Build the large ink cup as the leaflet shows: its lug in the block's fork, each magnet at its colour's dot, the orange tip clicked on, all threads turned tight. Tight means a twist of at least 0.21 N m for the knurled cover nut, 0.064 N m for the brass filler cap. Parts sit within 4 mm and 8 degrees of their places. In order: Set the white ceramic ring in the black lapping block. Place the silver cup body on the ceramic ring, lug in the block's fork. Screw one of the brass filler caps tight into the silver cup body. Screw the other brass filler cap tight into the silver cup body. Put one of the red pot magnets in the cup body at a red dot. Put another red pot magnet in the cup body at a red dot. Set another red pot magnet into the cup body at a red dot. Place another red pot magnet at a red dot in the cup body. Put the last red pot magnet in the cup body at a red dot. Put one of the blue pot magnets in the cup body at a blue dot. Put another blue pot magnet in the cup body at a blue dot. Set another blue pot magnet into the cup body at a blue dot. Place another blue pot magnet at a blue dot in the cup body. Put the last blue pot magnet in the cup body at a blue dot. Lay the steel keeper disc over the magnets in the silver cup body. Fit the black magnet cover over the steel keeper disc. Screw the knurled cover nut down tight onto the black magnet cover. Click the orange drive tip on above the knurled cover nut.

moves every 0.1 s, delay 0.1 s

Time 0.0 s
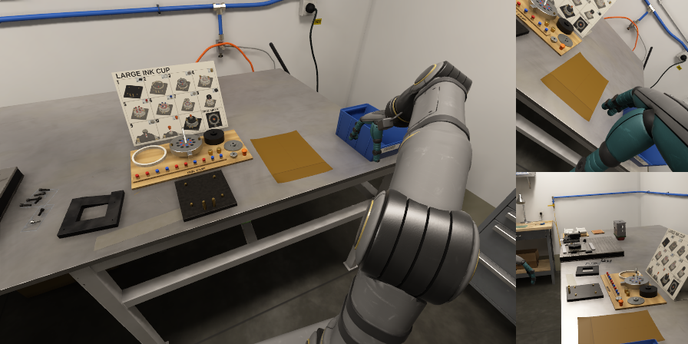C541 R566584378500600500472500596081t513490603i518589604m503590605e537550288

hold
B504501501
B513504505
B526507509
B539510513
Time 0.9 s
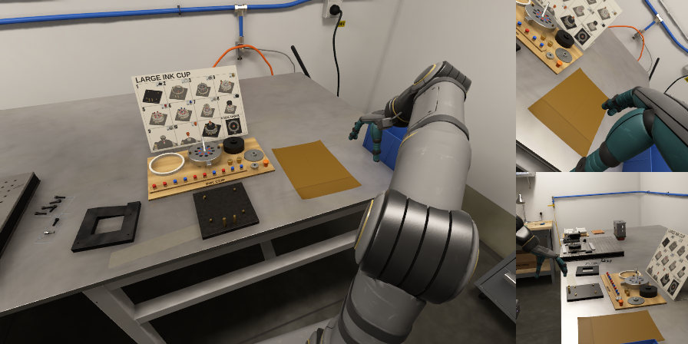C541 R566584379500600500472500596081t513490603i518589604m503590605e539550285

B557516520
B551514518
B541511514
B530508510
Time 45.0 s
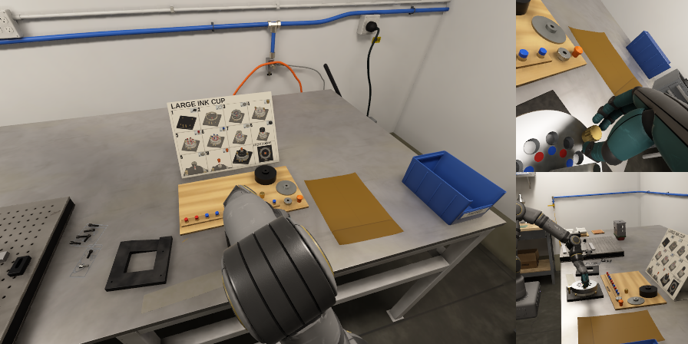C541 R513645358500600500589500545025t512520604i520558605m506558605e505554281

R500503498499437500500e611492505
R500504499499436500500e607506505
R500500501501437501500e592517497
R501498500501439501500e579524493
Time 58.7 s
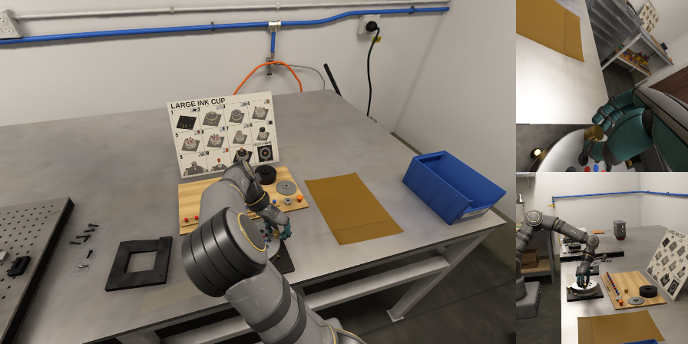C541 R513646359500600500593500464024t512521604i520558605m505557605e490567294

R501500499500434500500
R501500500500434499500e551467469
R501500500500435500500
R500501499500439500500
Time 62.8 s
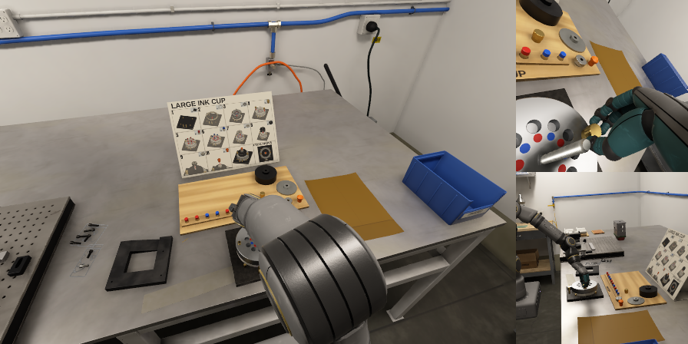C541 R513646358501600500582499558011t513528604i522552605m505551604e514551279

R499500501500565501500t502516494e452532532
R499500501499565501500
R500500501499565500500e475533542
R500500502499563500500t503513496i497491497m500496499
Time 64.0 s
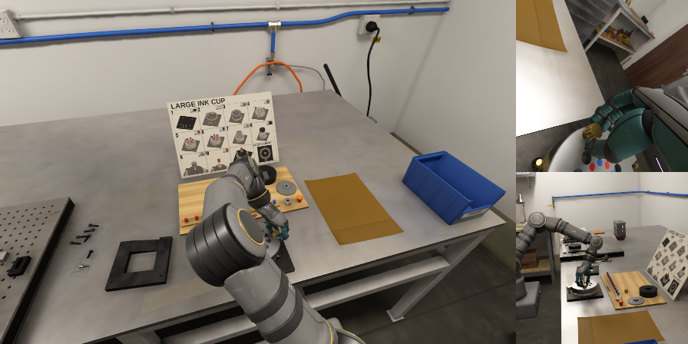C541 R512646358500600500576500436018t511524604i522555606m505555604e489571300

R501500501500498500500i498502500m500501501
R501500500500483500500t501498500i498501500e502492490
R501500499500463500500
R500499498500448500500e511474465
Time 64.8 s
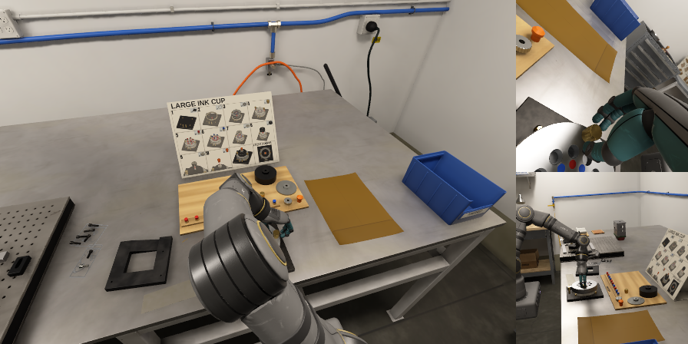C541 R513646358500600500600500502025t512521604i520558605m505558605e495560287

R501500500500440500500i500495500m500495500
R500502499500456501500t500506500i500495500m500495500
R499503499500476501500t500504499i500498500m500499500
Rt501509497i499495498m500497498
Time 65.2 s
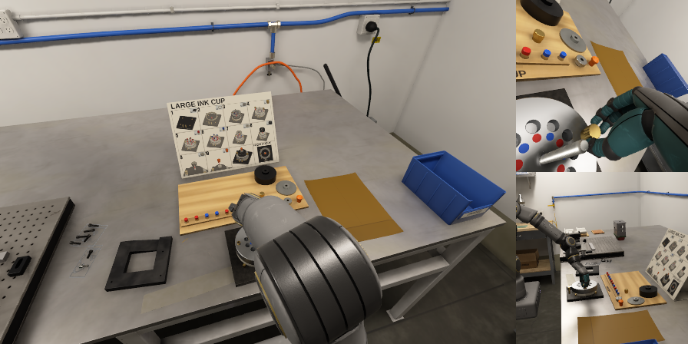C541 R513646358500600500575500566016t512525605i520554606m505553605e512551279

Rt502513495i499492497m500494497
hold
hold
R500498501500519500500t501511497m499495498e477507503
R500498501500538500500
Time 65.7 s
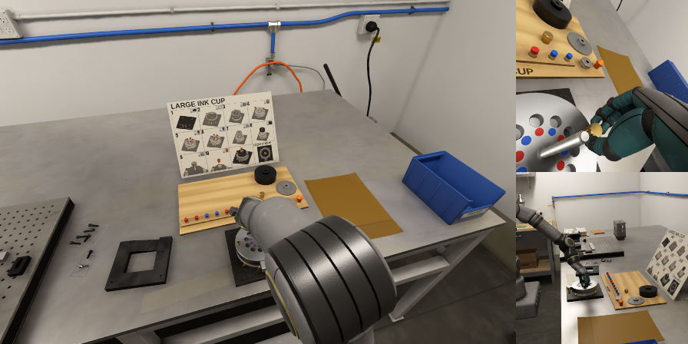C541 R513646358500600500570500571012t513528603i521553605m506551604e514550279

R499499501500552499500e448523517
R498500501500555500500t502514495i498492497
R498500501499552500500t503516494i498491497m500495498
R499500501499548501500t503518493i498490497m500494497e473525528
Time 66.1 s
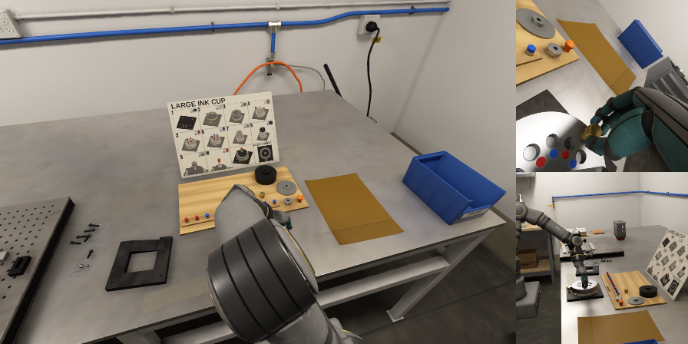C541 R513646358500600501596499527011t512528604i521553605m505550604e499557283

R499500502499545501500t504517494
R499500502500544500500m500493497e487522530
R499500502500544500500t506516494
R500500502500541500500t507514495m500493497
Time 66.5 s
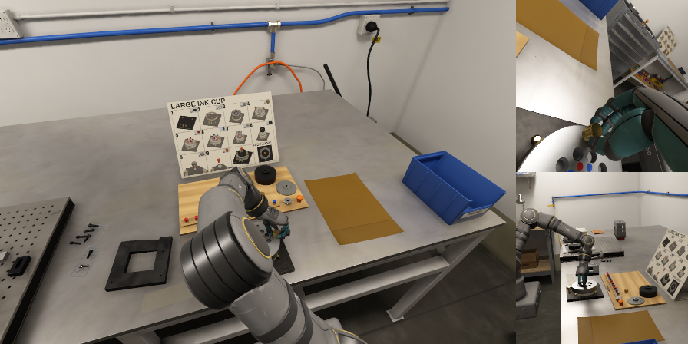C541 R512646358500600500596500470009t509530603i521553605m505551604e491566293

R500500502500529501500
Rt509512496i497491497m500494497
hold
R500499501500501500500t509511497m500494498
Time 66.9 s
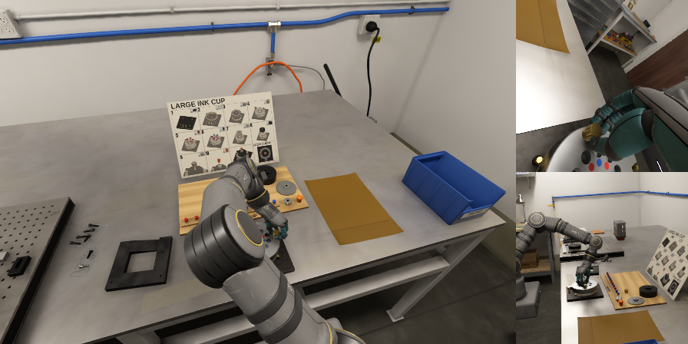C541 R512646358500600500578500437009t508530603i521552605m505551604e489571300

Rt510511496i498492497
hold
Rt507508497i498493498m500496498
Rt502503499i499497499m500499499
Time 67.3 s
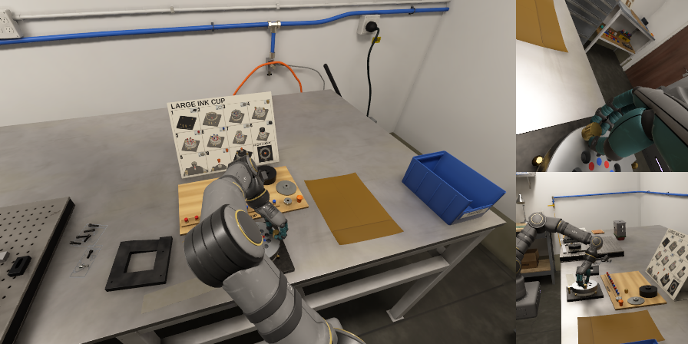C541 R512646358500600500577500436009t510530603i521554605m506550604e489571300

Rt499499500i500499500m500501500
Rt499498500i500501500m500502500
Rt500498500i500501500m500503500
Rt500497500i500502499m500503500
Rt501494501i500504500m500506501
R501500500t502494501i499504500m500506501
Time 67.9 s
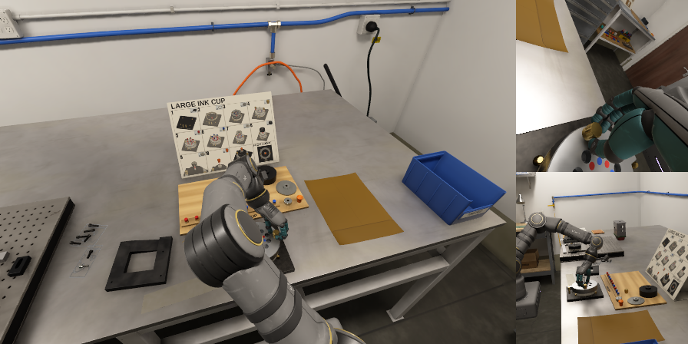C541 R512646359500600500577500436016t508527603i521556605m506554604e489571300

R501499500t503495501i499502500m500504500
R501493500i499500500m500501500
R501487502500498500500t502497500i499500500m500501500
R500481509500489500500e506492496
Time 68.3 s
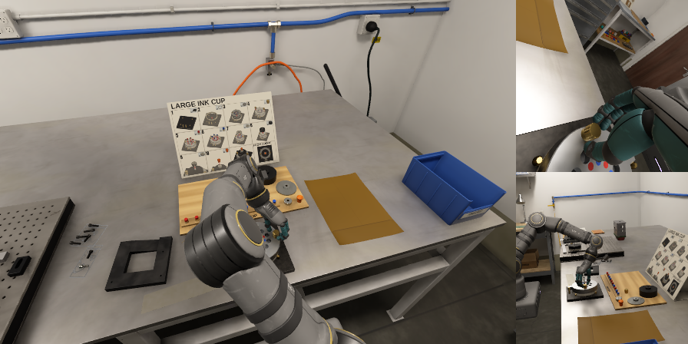C541 R512645359500600500577500436025t511521604i520559605m506559605e489571300

R499480517500478500500e506492496
R497487527500467500500i501500500e504494496
R496497533500459500500e501498497
R495504537500455500500e496502496
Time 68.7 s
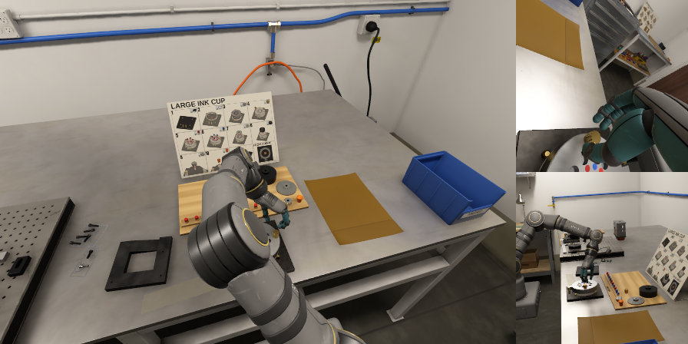C541 R511639364500600500589500455028t512519604i520559605m506559605e491569299

R496507538500453500500e495502496
R496508538501453500500e498499497
R496508538501453500500e504495499
R496508538501453501500e505496500
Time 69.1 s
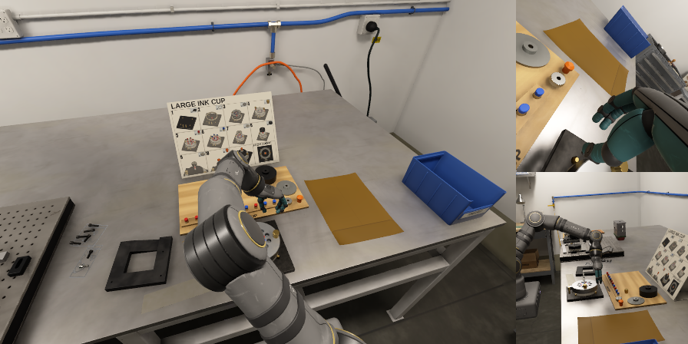C541 R509642378500600499599500515028t512519604i520559605m506559605e490569298

R495508538501453501500e506497503
R496508538501452500500e507498506
R496508538501452500500e509499510
R497508538501453500500e514499516
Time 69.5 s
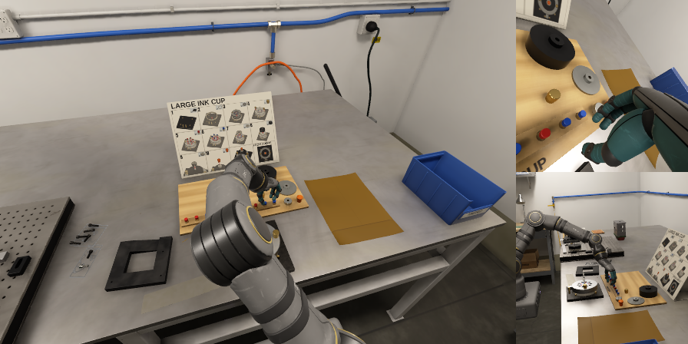C541 R507645391500600499575501567028t512519604i520559605m506559605e492568299

R497509538501454501500e521499522
R498508535501457501500e527498525
R498507531501463501500e529499525
R499508521502475501500e522501519
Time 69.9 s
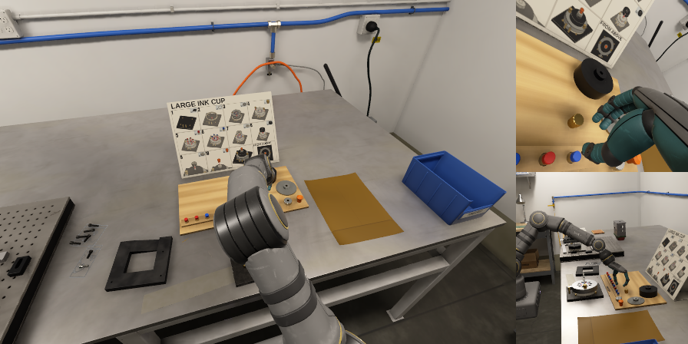C541 R506648404501600498529501596028t512519604i520559605m506559605e498568306

R500511512502486501500e513503513
R501509505501494501500
R501505502
hold
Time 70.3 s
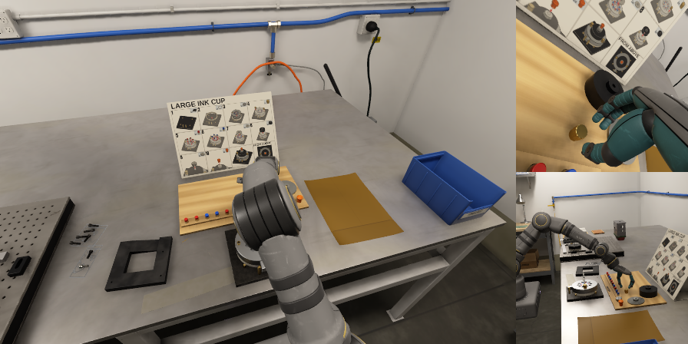C541 R505651408500600500512500599028t512519604i520559605m506559605e503569312

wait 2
R499502500
R497505501
R494509501e492507502
R494512501t500502500i500497500m500498500e490509503
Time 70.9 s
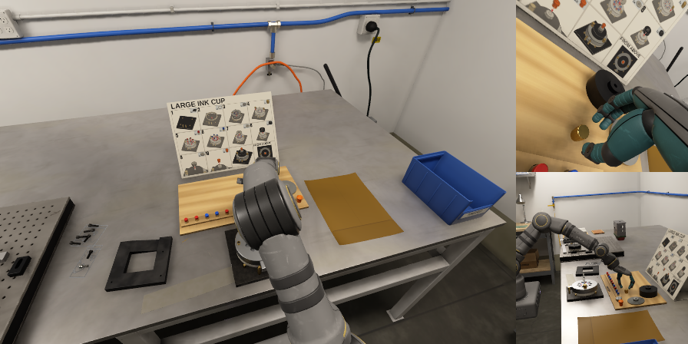C541 R505652408500600500512500599028t512519604i520559605m506559605e503569312

R496512501t500504500i500495500m500495500e491509503
R498510501
R500506500t500503500i500495500m500495500
R500503500t500503500i500496500m500495500
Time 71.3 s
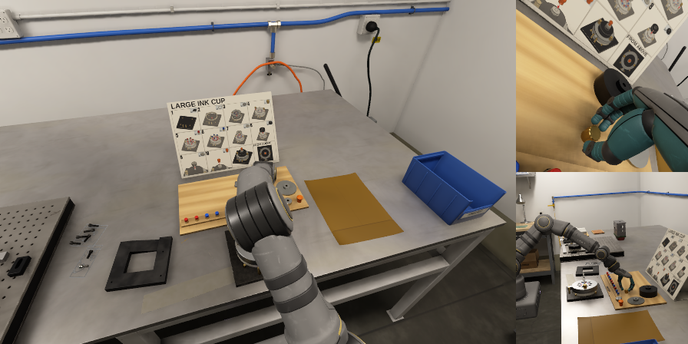C541 R503656408500600500512500599021t512522604i520555605m506556605e500572313

Rt500503500
Rt500503500
Rt500501500i499498500
Rt501506499i499496499m500496499
Rt501512497i499494498m499494498
Rt502513496i499494498m499494497
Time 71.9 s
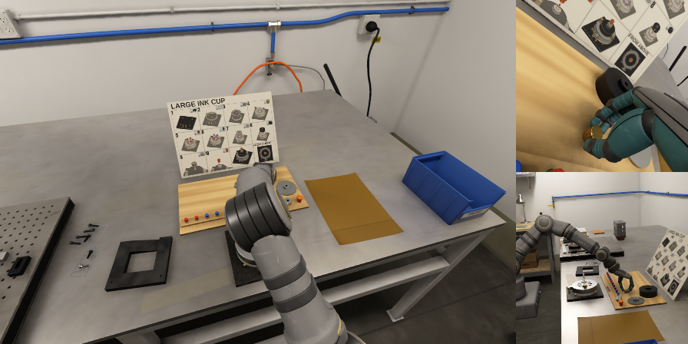C541 R503657408500600500512500599014t512524604i520551605m506551605e500573313

Rt501514496i499493498m500493497
R501499500t501512496
R501493500m500494498
R500486498500498500500t501511497e497496494
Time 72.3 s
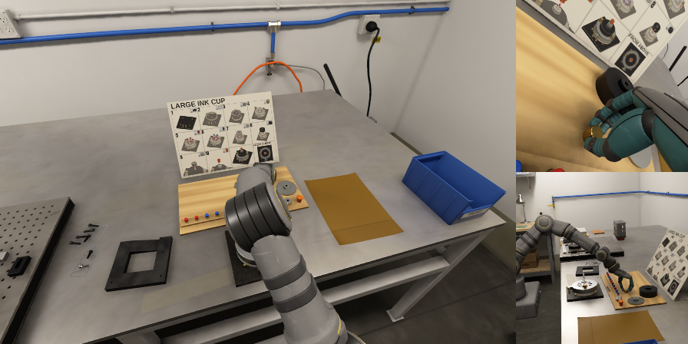C541 R503657408500600500512500599012t513526604i520550605m506550605e500573313

R498477491500490500500i499494498e505485488
R494472482500480500500t501510497i499495498e517475482
R492476471500469500500t501510497m500495498e531468481
R490484463500460500500e532471481
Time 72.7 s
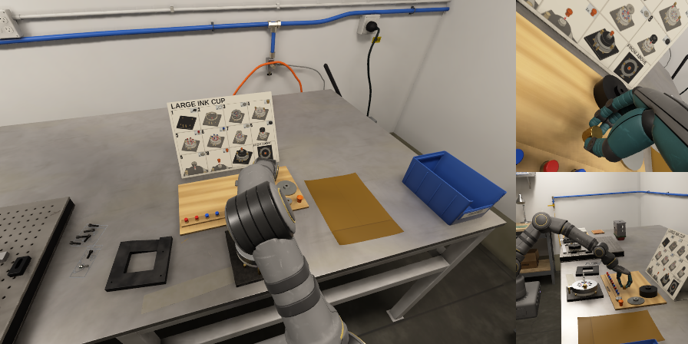C541 R502651406500600500501500600012t513525604i521550605m505550605e502568309

R488490459500455500500t501511497e526477482
R486492458500453500500t501512496i498494498m499494497e516484484
R486492458500452501500t501513496e506490487
R486493457500452501500e498495490
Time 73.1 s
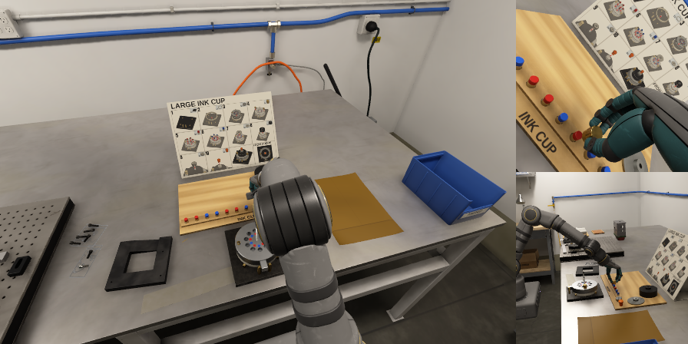C541 R499646394501600500459500591012t513525604i521550605m506550605e511559303

R487493457499452501500t501514496i499493498m500493497e491499492
R487494457499453500500t501515495e485503494
R487494457499453500500e480506496
R487494457499453500500e476509496
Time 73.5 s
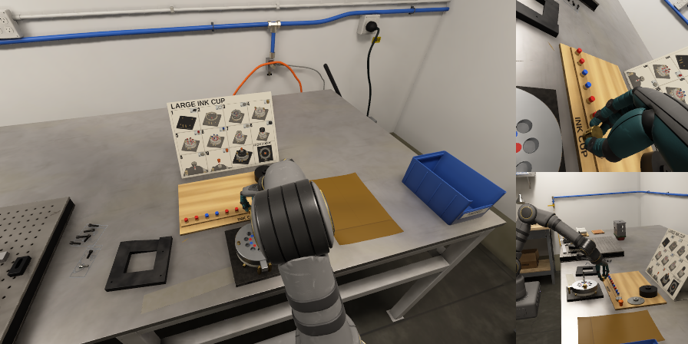C541 R494644377501600501413500549012t512526604i520550605m505550605e509558299

R487493457499452500500t501514496e479508497
R487493458499453500500
R489494461499457500500t501512497m500494498
R491496466499463500500i499494498e490503496
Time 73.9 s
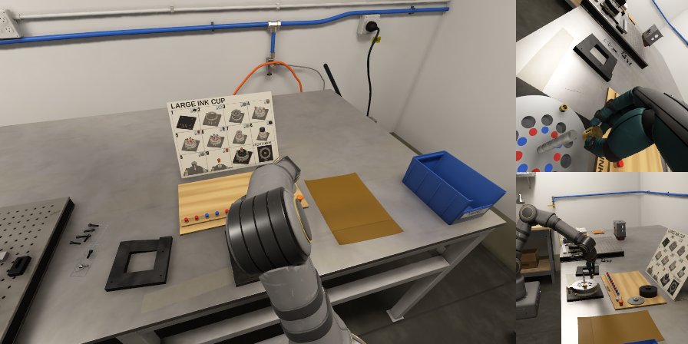C541 R489641362500600501400500494012t512526604i520550605m505550605e503560297

R494503477499474500500t501511497i499495498e488506499
R496509487499485500500t501510498m499495498
R499509495t500507498i499497499m499496498
Rt500505499i499498500m500497499
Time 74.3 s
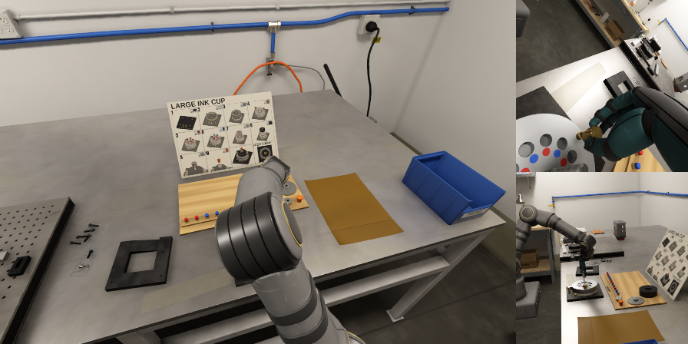C541 R486642353500600501409500460012t512525604i521550605m506550605e500561296

hold
R501500500499500499500t500505499m500498499
Rt500504499
hold
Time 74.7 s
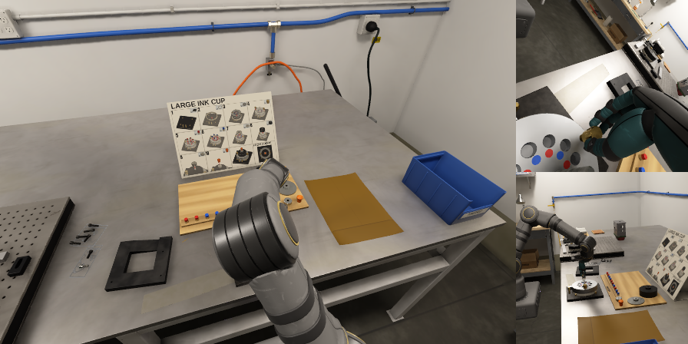C541 R486643352500600500409500458013t512525605i520550606m506551606e499561297

Ri500498499
R500502500t500504499
R499505500t500505499
R499507500
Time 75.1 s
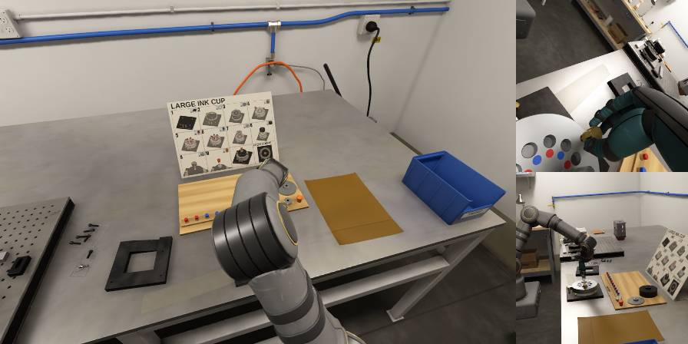C541 R486643352500600500409500458013t512524605i521550606m505551605e499561297

R499507500t501506498
R500504500m500497499
R500501500500504501500i499497499
R500501501500521500500t501509498i499496499m500496499
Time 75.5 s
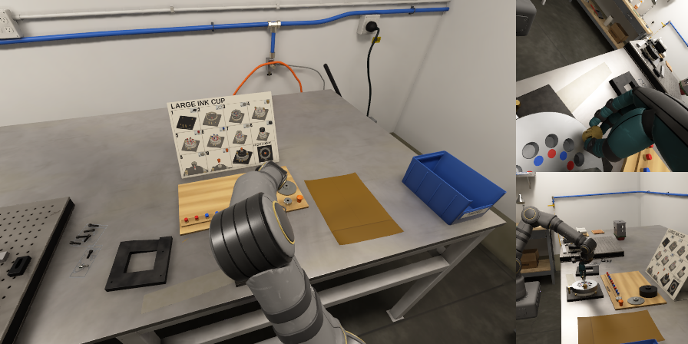C541 R486645352500600500409500458013t512525604i521550605m505551605e498562298

R501500501500542500500t501513496i498494498m500494497
R501500501500557500500t501516495i498493498m499493497
R501500501500561500500
R501500501500557500500t501515496e534477460
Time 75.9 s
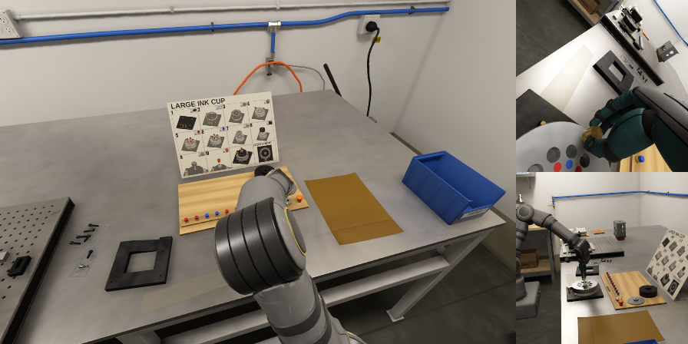C541 R486646352500600500400500497012t512525604i520550605m505550605e502558290

R501500501500552501500t501514496m500494498
R501501501500549500500t501513496i499494498m500495498
R501502500500551500500t501511497i499495498e494500463
R501501500500554499500t501509497m500496498
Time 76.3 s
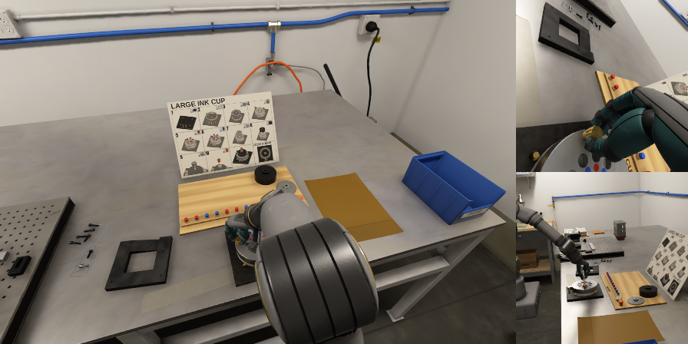C541 R486645352500600500420500560012t512526604i520550606m505550605e513551278

R501500500501556499500t501508498
R501500501501557500500t501510497i499494498m500495498
R501500501501558500500t502513496i499492497m500493497
R501500501500560499500t502512497i499493498
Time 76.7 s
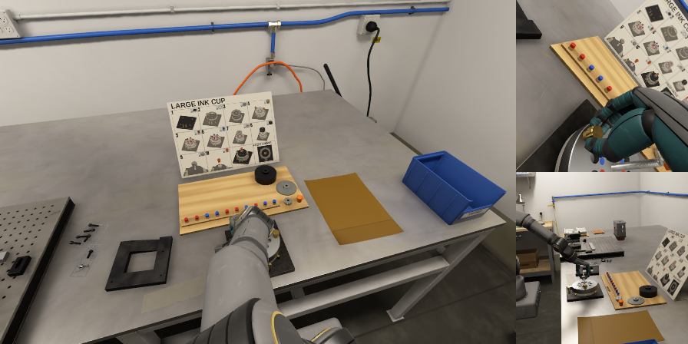C541 R486645352500600499474501597012t512526604i520550605m505551605e495560260

R501501500500562499500t501510497i499494498m500494497e445590479
R502501500500564499500t502512496e466561500
R502501500500564499500i498494498m500493497e480529519
R502501500500565499500e487506534
